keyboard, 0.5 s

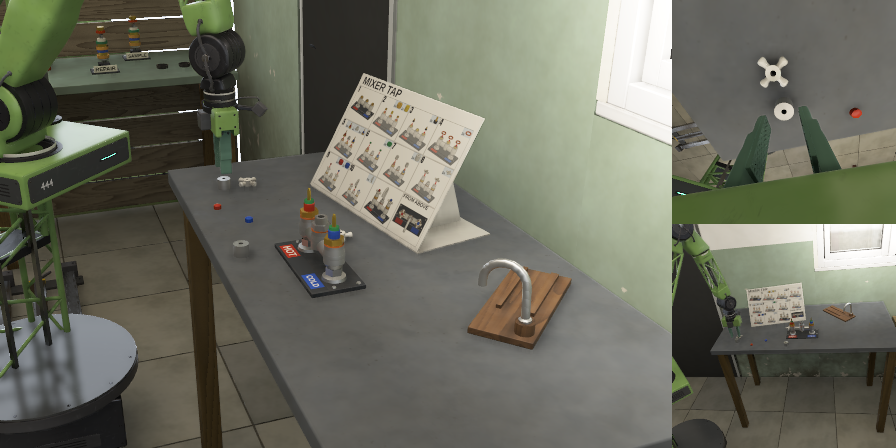R -231 575 1596, 0 100 0, 36 0 -93, 37. Base. Camera 616, 0 40 92, 100 0 0

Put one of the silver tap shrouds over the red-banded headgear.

> a1 f27
